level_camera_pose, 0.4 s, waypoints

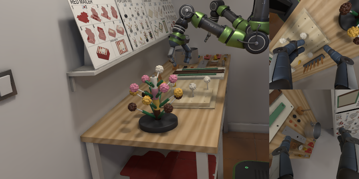R 486 199 1961, -44 52 73, -27 -86 44, 126, tips 0 -75 146, 12 74 147, -12 74 147. L 202 264 1266, 8 100 4, -92 9 -39, 51, tips 0 35 146, 12 -33 146, -12 -34 147. Base. Camera 507, -4 29 96, 99 12 0
R622550740456552573473414544126t500500500i500500500m500500500 L550566567508600504408509461051t500500500i500500500m500500500 B500500500

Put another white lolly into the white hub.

L581586594527593526412535468052
